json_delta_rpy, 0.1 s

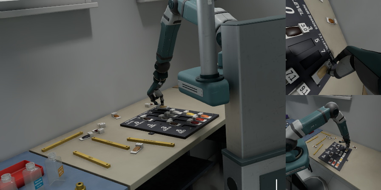R 651 74 47, 2 -36 -93, 78 59 -22, 6, tips 16 32 124, 15 61 126, 7 45 65. Base. Camera -978 708 582, 92 -31 -26, -34 -93 -11

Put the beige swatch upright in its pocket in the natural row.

{"arm": {"position": {"x": 0.5, "y": -0.2, "z": -3.2}, "rotation": {"roll": -0.9, "pitch": -1.4, "yaw": 1.4}, "grip": 0.00}}
